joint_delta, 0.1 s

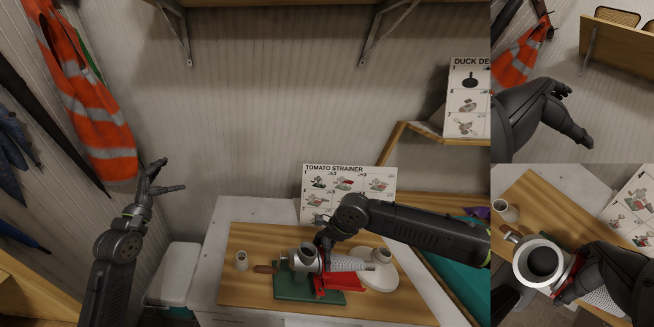R joints 84 59 -100 112 86 -71 59, 416 -204 168, -59 17 -79, 80 -1 -60, 77, tips 11 -4 105, 18 89 104, 3 83 105, -11 83 102, -23 81 89. L joints -1 14 13 133 35 -25 50, 508 243 401, 77 -63 0, -53 -64 -55, 81, tips 13 10 103, 18 -89 104, 3 -90 105, -11 -90 102, -24 -88 86. Torso joints 843. Base. Camera 141 6 684, 84 6 -54, 7 -100 0

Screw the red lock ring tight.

R498495498493505496497486t500503501i500499500m500499500l500501500 L501500499499500500500500t500500500 B500500500
